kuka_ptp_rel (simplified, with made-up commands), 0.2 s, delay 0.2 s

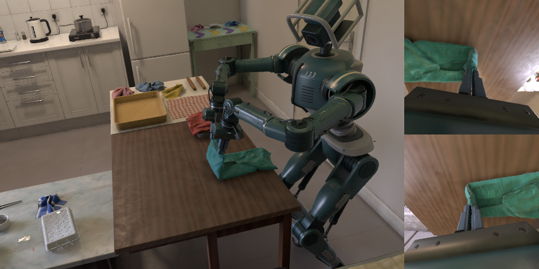R joints 86 31 -87 101 77 -78 -21, 496 -64 912, 23 16 -96, -97 -1 -24, 4. L joints 85 31 -86 101 76 -79 -20, 499 65 913, 24 -16 -96, 97 0 24, 4. Torso joints 349. Base. Camera 800 1247 1656, -17 -86 -48, -97 23 -9

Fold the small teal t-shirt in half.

R: PTP_REL {A1 -0.05, A2 -0.04, A3 -0.01, A4 -0.20, A5 0.04, A6 0.05, A7 -0.15}
R: GRIP(6.0)
L: PTP_REL {A1 -0.04, A2 -0.08, A3 -0.02, A4 -0.21, A5 0.03, A6 0.04, A7 -0.13}
L: GRIP(6.5)
SET_base({forward -52.5, left -0.1, turn_left 0.17})
